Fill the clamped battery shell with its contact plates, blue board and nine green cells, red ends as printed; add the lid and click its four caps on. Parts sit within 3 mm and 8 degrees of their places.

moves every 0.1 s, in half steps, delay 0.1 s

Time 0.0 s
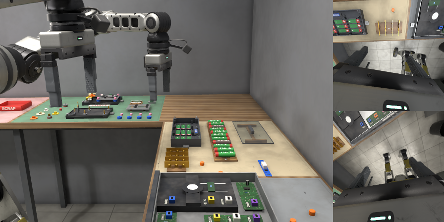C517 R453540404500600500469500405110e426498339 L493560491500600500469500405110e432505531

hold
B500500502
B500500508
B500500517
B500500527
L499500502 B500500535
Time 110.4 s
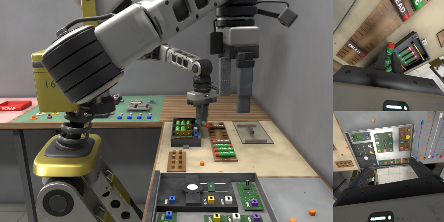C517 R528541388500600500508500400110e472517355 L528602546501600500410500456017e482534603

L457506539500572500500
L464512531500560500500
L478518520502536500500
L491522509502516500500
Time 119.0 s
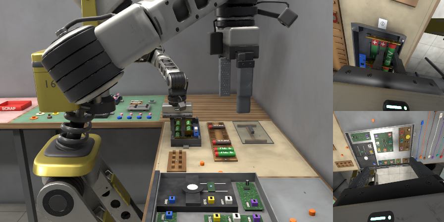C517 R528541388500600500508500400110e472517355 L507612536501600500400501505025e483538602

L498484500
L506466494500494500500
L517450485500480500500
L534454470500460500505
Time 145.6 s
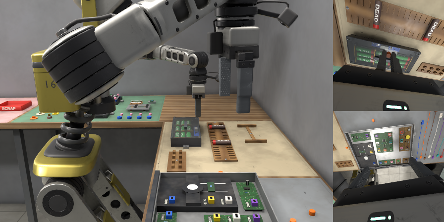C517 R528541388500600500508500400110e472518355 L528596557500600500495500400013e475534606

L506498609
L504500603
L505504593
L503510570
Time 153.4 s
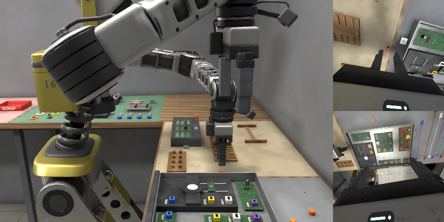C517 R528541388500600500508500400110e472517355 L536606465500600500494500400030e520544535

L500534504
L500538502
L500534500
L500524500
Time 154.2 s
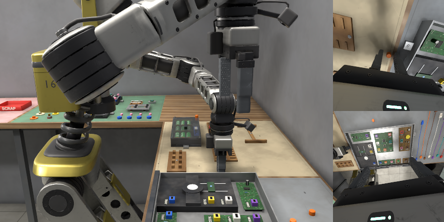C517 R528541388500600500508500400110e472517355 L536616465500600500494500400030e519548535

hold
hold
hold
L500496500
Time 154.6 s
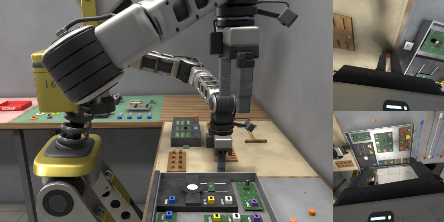C517 R528541388500600500508500400110e472517355 L536616465500600500494500400013e519548535

L500482500
L500462500
L500432500
L497412508e511448513
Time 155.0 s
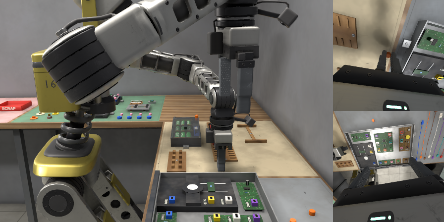C517 R528541388500600500508500400110e472517355 L536607465500600500494500400013e520545535

L489426537e507458543
L481454573e501472572
L477480597e491488596
L472494604
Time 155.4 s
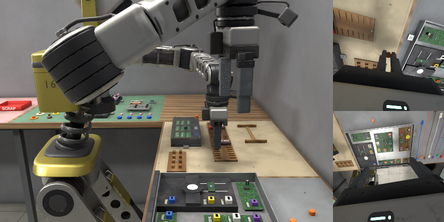C517 R528541388500600500508500400110e472517355 L533596479500600500494500400013e520538550

L470500604
L472502606
L472502606
L472500604
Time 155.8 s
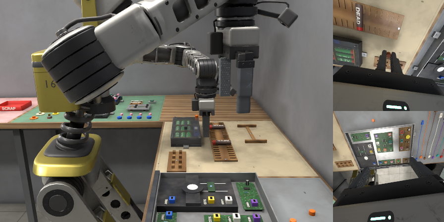C517 R528541388500600500508500400110e472517355 L527596501500600499494499400013e512538572

L472500604e441488592
L472500604
L472500606
L472500604
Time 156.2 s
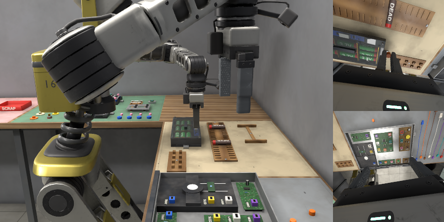C517 R528541388500600500508500400110e472517355 L522596520500600500494500400013e502536587

L474500604
L474500604
L472498604
L472498604
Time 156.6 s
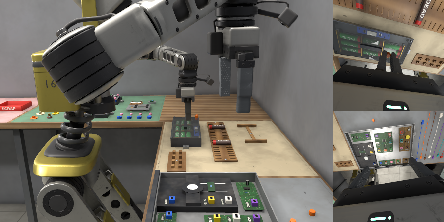C517 R528541388500600500508500400110e472517355 L515596546500600500494500400013e476534606

L472500604
L472500606
L472500606
L474500602
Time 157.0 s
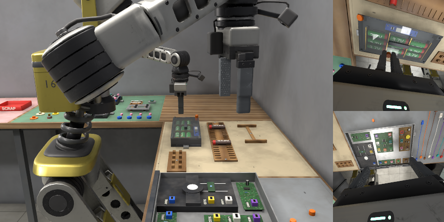C517 R528541388500600500508500400110e472517355 L509596568500600500494500400013e452531612

L475502594
L478504583
L486514553
L494520524
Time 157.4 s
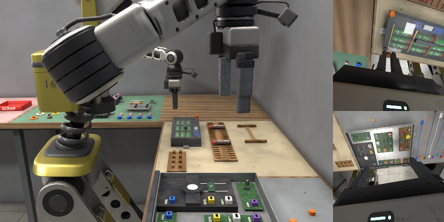C517 R528540388500600500508500400110e472517355 L505597585500600500494500400013e439529612

L500516506
hold
L500500500
hold
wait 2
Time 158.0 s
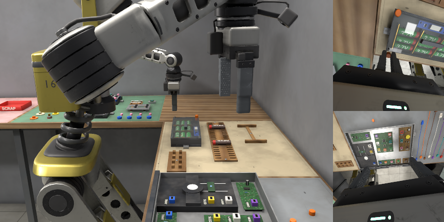C517 R528541388500600500508500400110e472517355 L505599586500600500494500400013e439529612

L500512498
L502524498
L502530498
L500528500
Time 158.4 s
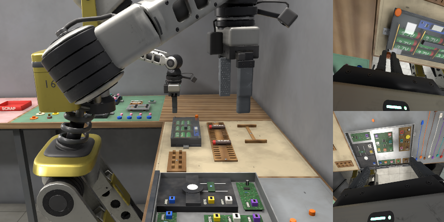C517 R528541388500600500508500400110e472517355 L505603585500600500494500400013e441529612

L500522500
L500516500
hold
L500504500
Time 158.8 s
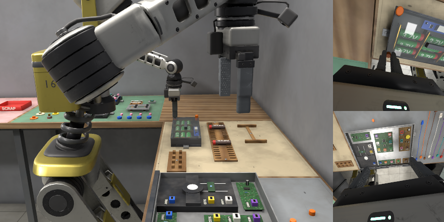C517 R528541388500600500508500400110e472517355 L505606585500600500494500400013e441530612

hold
hold
L500500500500500500510
L500500500500500500506
hold
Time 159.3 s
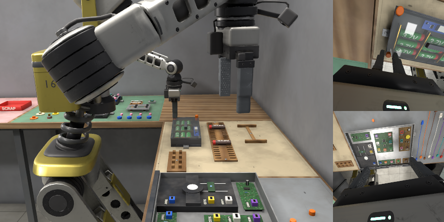C517 R528541388500600500508500400110e472517355 L505607585500600500494500400023e442530612

hold
L500498500
L500494500
L500488500
L500486500
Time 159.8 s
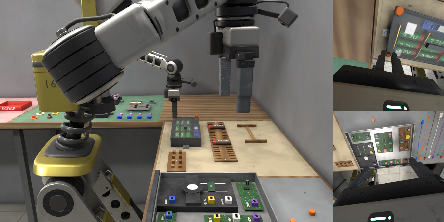C517 R528541388500600500508500400110e472517355 L505606585500600500494500400019e441530612

L500490500
L500494500
hold
hold
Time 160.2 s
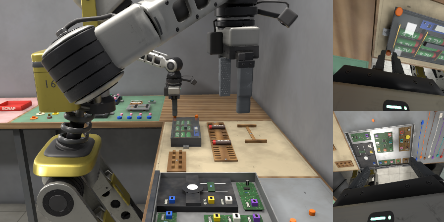C517 R528541388500600500508500400110e472517355 L505604585500600500494500400019e441529612

L500500500500500500481
hold
hold
hold
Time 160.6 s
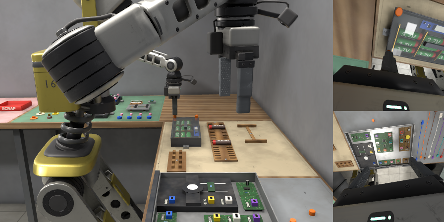C517 R528541388500600500508500400110e472517355 L505604585500600500494500400000e441529612

L500502500
L500512500
L500522500
L500524500
L500532500
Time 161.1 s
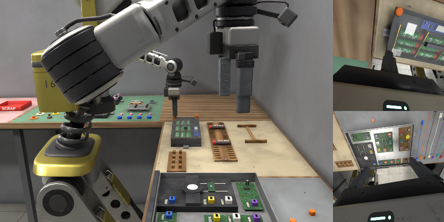C517 R528540387500600500508500400110e472517355 L505605586501600501494501400000e441529612

hold
L500534500
hold
hold
R517512509500500500460 L500518500
